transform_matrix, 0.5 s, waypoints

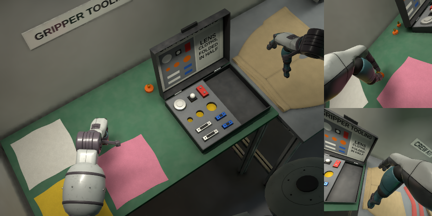R 705 -201 328, 0 0 -100, 100 0 0, 119, tips 21 -14 152, 30 130 154, 6 130 155. L 684 550 96, 0 0 -100, -99 17 0, 0, tips 22 -43 153, 24 -72 155, 8 -55 79. Base. Camera -17 433 1490, 48 -10 -87, -27 -96 -4
right matrix: 0.000 1.000 0.000 0.705 1.000 0.000 0.000 -0.201 0.000 0.000 -1.000 0.328; gripper: 0.119; thumb: 0.021 -0.014 0.152; index: 0.030 0.130 0.154; middle: 0.006 0.130 0.155
left matrix: -0.166 -0.986 0.003 0.684 -0.986 0.166 -0.003 0.550 0.003 -0.004 -1.000 0.096; gripper: 0.000; thumb: 0.022 -0.043 0.153; index: 0.024 -0.072 0.155; middle: 0.008 -0.055 0.079
base: 0.000 0.000 0.000

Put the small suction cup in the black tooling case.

left matrix: -0.349 -0.937 -0.003 0.684 -0.937 0.349 -0.001 0.359 0.002 0.003 -1.000 0.118; thumb: 0.023 -0.052 0.151; index: 0.026 -0.063 0.152; middle: 0.008 -0.055 0.078
